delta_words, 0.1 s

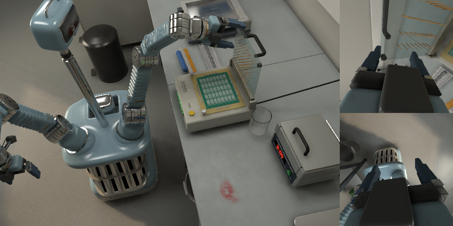R -635 901 382, 0 100 0, -98 0 -18, 94. L 177 667 802, 90 40 17, -39 92 -8, 79. Camera 1830, -8 81 57, 100 10 0

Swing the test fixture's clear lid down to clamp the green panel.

R right 0 tipaway 0 L left 21 down 3 near 5 tipright 1 close 1
